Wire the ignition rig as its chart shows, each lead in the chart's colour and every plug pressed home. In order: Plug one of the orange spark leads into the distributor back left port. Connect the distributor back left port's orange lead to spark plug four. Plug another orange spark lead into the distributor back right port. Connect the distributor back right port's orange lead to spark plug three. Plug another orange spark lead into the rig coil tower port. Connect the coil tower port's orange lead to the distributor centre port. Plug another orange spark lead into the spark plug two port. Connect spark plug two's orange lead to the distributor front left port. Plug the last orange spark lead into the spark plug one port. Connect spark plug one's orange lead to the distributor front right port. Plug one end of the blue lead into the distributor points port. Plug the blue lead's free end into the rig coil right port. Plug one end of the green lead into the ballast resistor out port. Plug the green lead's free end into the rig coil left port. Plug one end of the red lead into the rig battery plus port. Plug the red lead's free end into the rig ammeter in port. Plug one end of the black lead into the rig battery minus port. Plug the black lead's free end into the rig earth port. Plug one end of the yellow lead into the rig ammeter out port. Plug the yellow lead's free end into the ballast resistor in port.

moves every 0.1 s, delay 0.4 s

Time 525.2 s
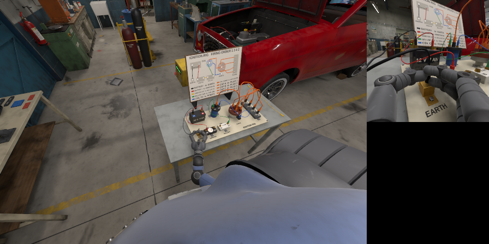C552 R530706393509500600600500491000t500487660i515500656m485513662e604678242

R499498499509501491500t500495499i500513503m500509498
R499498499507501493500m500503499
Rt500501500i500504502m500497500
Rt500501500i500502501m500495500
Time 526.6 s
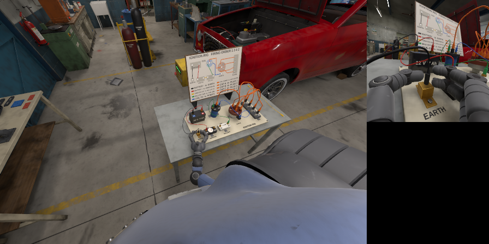C552 R530706393510491599599492490014t500481659i515517660m485518660e602679243

Rt500499499i500495500m500495500
R500499499t500503498i500498499m500498499
Rt500509494i500494496m500493496
Rt500516490i500491494m500489493
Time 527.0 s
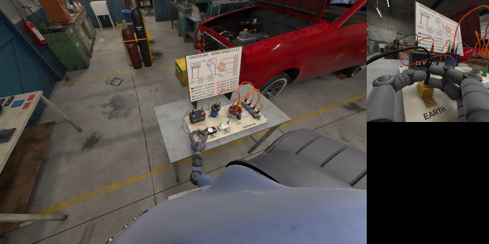C552 R530706393510491599599492490004t500485659i515511660m485512660e602679243

Rt500517489i500489493m500488492
Rt500518488i500487492m500486491
Rt500518488m500486492
hold
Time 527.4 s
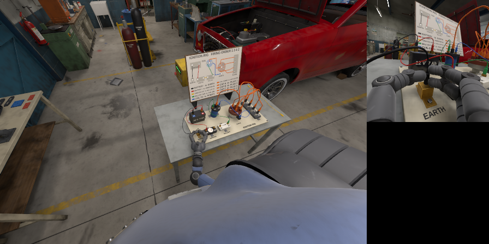C552 R530706393510491599599492490003t500485659i515510660m485511661e602679243

Ri500488493
hold
hold
hold
